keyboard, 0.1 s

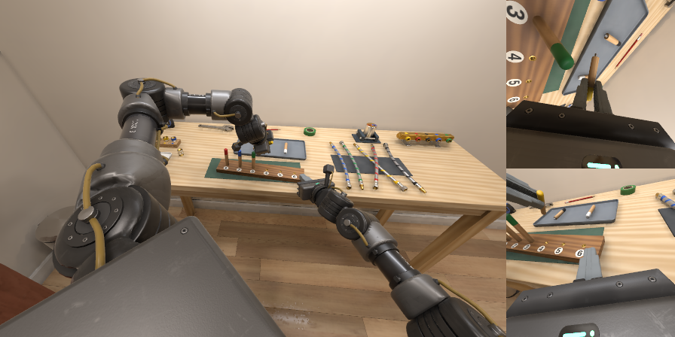R 187 501 537, -20 33 92, 98 0 21, 0. L 54 432 659, 30 68 67, -18 -65 74, 13. Camera 535, 0 65 76, 100 0 0

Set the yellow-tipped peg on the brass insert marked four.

L> s4 k1 q2 l3 x5
